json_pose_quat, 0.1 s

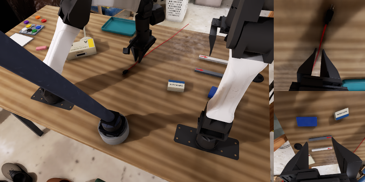R 303 -292 161, -6 5 -100, 1 100 5, 75. L 359 41 12, -2 1 -100, 32 95 0, 19. Camera -222 -197 570, 57 25 -78, 33 -94 -6
{"right": {"position": [0.303, -0.292, 0.161], "rotation": [0.028, -0.004, -0.999, -0.023], "gripper": 0.075}, "left": {"position": [0.359, 0.041, 0.012], "rotation": [0.011, -0.160, -0.987, -0.002], "gripper": 0.019}}

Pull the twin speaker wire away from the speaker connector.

{"left": {"gripper": 0.016}}
